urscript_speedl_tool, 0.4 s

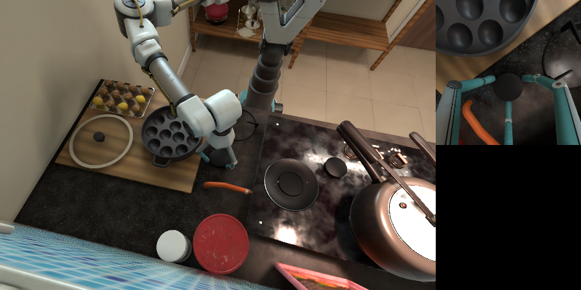R 22 741 331, 0 100 0, 98 0 21, 72, tips 0 -42 200, 37 21 200, -37 21 200. Base. Camera 759, 2 89 46, 100 -2 0

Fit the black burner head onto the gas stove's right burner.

speedl(in_tool([0.000, 0.000, 0.000, 0.00, 0.00, 0.00]), a=5)
rq_move(180)
set_thumb([0.000, 0.015, -0.002])
set_index([-0.018, -0.008, -0.002])
set_middle([0.015, -0.011, -0.002])
set_base([0.000, 0.000, 0.000])
